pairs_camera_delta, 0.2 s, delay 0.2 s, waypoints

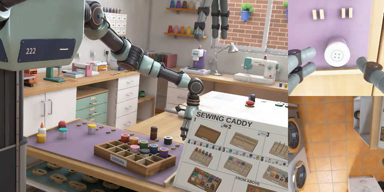R 153 -147 838, -8 97 21, 49 -15 86, 126, tips 0 -75 146, 12 74 147, -12 74 147. L 210 183 1662, -7 98 21, 55 -13 83, 55, tips 0 37 145, 12 -35 147, -12 -36 147. Base. Camera 1436, 7 -97 -21

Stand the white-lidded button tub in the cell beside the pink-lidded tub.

R: position x=+0 y=+1 z=+0 thumb thumb_x=+0 thumb_y=+0 thumb_z=+0 index index_x=+0 index_y=+0 index_z=+0 middle middle_x=+0 middle_y=+0 middle_z=+0 | L: position x=+1 y=+0 z=+1 rotation rx=+0.3 ry=-0.7 rz=-0.3 grip=+1 thumb thumb_x=+0 thumb_y=+0 thumb_z=+0 index index_x=+0 index_y=-1 index_z=+0 middle middle_x=+0 middle_y=+1 middle_z=+0 | base forward=+0 left=+0 turn_left=+0.0
